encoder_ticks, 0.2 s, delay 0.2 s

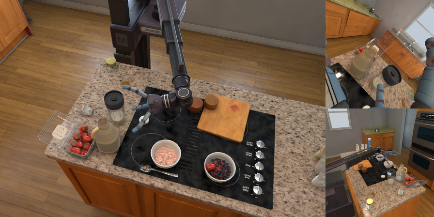R joints 68 148 206 102 90 -6, 124 -825 260, -91 -36 -21, -39 92 10, 142, tips 0 -112 126, 90 52 134, -78 45 143. Torso joints 751. Camera 444 -1461 1172, -16 59 -79, 96 28 2
2822,148,206,3208,3075,1980,142,0,-112,126,90,52,134,-78,45,143,751

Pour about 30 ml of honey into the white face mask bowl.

2821,148,206,3207,3076,1980,142,0,-111,127,90,52,133,-78,45,143,703
